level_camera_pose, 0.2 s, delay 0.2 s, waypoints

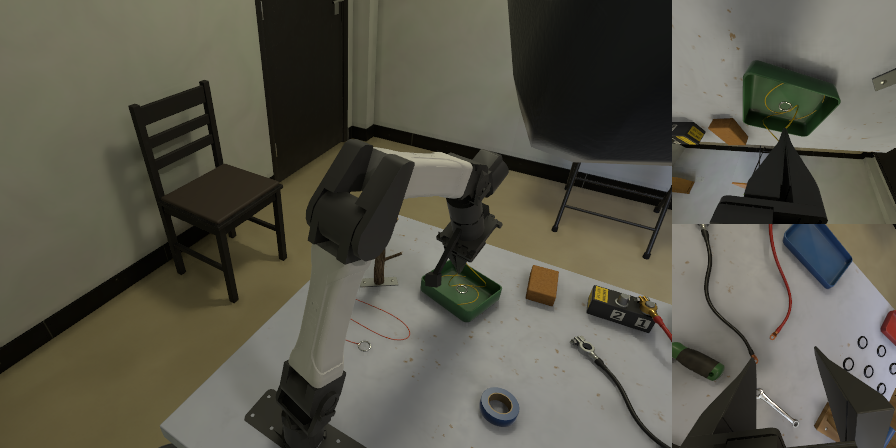R 600 520 265, 22 87 44, 91 -35 24, 75. L 239 572 655, 31 90 31, -69 -1 72, 0. Camera 658, -1 57 82, 100 1 0
R650630316522587544591465524075 L560643414531590531431499572000

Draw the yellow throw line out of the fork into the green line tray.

L560655414
